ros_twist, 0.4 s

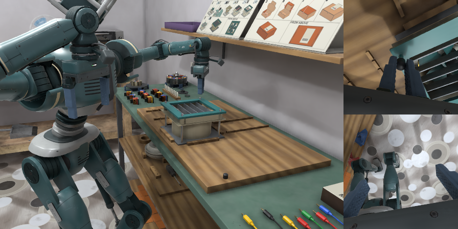R 299 -268 1099, 0 0 -100, 0 -100 0, 110. L 326 432 982, 0 1 -100, 14 -99 -1, 15. Base. Camera 814 -831 1333, -43 84 -33, 89 45 1

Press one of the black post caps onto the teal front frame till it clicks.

right_twist: {linear: {x: 0.000, y: 0.000, z: 0.000}, angular: {x: 0.00, y: 0.00, z: 0.00}}
right_gripper: {position: 0.110}
left_twist: {linear: {x: -0.002, y: 0.000, z: -0.019}, angular: {x: 0.00, y: 0.00, z: 0.00}}
left_gripper: {position: 0.000}
cmd_vel: {linear: {x: 0.000, y: 0.000}, angular: {z: 0.000}}
